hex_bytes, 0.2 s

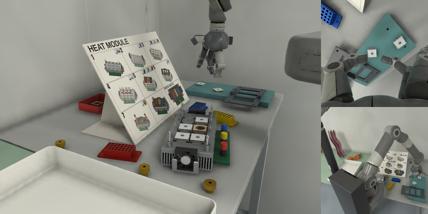R 218 267 1085, 0 100 3, -13 -3 99, 34, tips 0 -30 158, 30 123 159, 0 28 161, -30 124 157. Base. Camera 361, 0 35 94, 100 0 0

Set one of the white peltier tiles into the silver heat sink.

7D07FB80F80F8302F1C6E800800800800800800800800800800800800800800800
